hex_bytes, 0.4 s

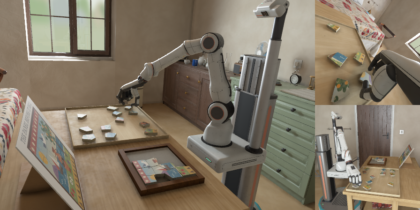R -161 500 1550, -3 100 1, -93 -3 37, 24, tips 24 34 154, 24 98 156, 9 61 105, -14 57 94, -30 55 85. Base. Camera 529, 2 30 96, 100 -7 0

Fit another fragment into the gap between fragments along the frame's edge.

7F57FC82F800800800D22800800800800800800800800800800800800800800800800800800
